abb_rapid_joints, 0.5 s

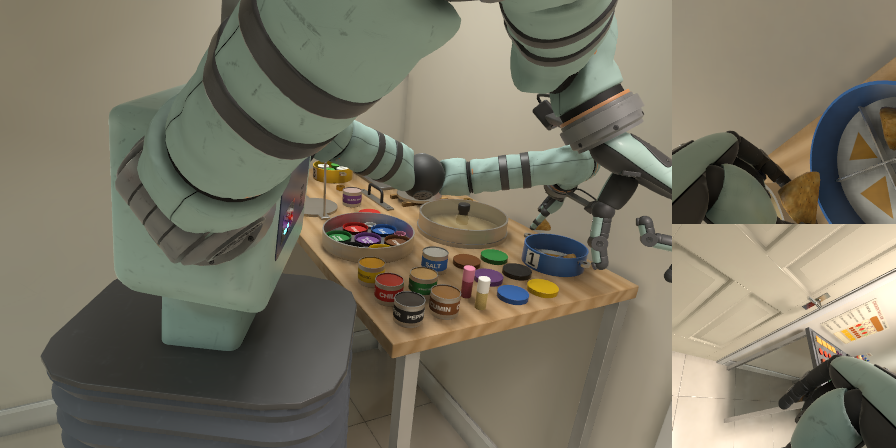R joints 136 66 -107 123 118 -100 121, 442 -180 306, -6 -20 -98, 96 -26 0, 28, tips 12 11 105, 12 67 105, 6 36 62. L joints 51 41 -14 64 54 -139 105, 551 485 86, -37 17 -91, -43 -91 0, 22, tips 12 -14 105, 12 -62 106, 6 -37 57. Torso joints 260. Base. Camera 219 -611 503, -10 92 -38, 99 12 3
T_ROB_R: MoveAbsJ [136.4,66.0,-107.4,123.3,117.6,-99.8,121.3], vmax, fine, tool0;
T_ROB_R: g_MoveTo 28.3;
T_ROB_R: Set_thumb [12.5,10.7,104.6];
T_ROB_R: Set_index [12.4,66.9,105.3];
T_ROB_R: Set_middle [5.6,36.3,61.8];
T_ROB_L: MoveAbsJ [51.1,40.9,-14.4,64.5,54.0,-138.7,105.0], vmax, fine, tool0;
T_ROB_L: g_MoveTo 22.3;
T_ROB_L: Set_thumb [12.2,-14.5,104.6];
T_ROB_L: Set_index [12.4,-62.2,105.6];
T_ROB_L: Set_middle [5.6,-36.6,57.1];
Set_torso [259.9];
Set_base [0.0,0.0,0.0];

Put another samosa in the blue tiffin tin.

T_ROB_R: MoveAbsJ [136.4,66.1,-107.4,123.4,117.6,-99.8,121.3], vmax, fine, tool0;
T_ROB_R: g_MoveTo 28.9;
T_ROB_R: Set_thumb [12.5,9.8,104.6];
T_ROB_R: Set_index [12.4,66.4,105.3];
T_ROB_R: Set_middle [5.6,36.3,61.9];
T_ROB_L: MoveAbsJ [53.1,35.6,-12.2,57.4,51.6,-142.9,114.9], vmax, fine, tool0;
T_ROB_L: g_MoveTo 7.3;
T_ROB_L: Set_thumb [12.3,-18.6,104.2];
T_ROB_L: Set_index [13.1,-57.3,104.5];
T_ROB_L: Set_middle [5.6,-36.6,57.5];
Set_base [0.0,0.1,0.0];
